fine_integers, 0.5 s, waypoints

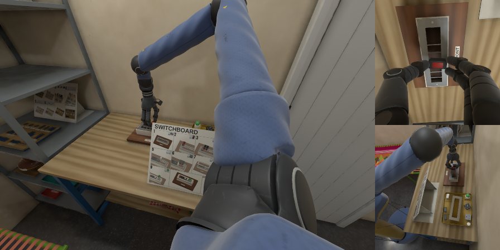R 697 -597 124, -2 2 -100, -21 98 2, 38, tips 0 -31 176, 15 30 178, -15 30 178. Head -58 36. Camera 103 -82 648, 43 -68 -59, -84 -54 0
69675,-59746,12411,3241,-31095,-270,3799,0,-3067,17633,1517,3003,17774,-1517,2961,17764,-10040,6254

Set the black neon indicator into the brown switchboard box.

77016,-57910,12107,4489,-31058,-267,2316,0,-1661,17232,1517,1901,17473,-1517,1862,17465,-10017,6252
